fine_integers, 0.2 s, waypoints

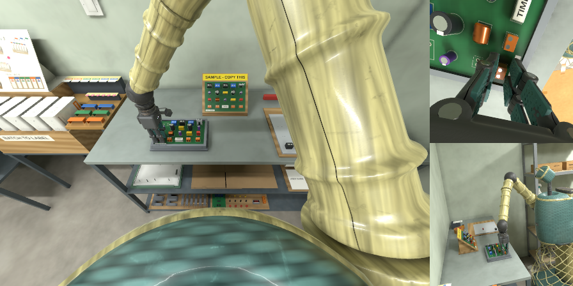R 613 214 49, -1 -1 -100, -100 8 1, 19. Base. Camera 127 -6 554, 65 -5 -76, -7 -100 0
61343,21441,4879,21298,-22969,15,1938,0,0,0

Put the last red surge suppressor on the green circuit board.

61343,21441,6879,21386,-22903,105,1939,0,10,-7
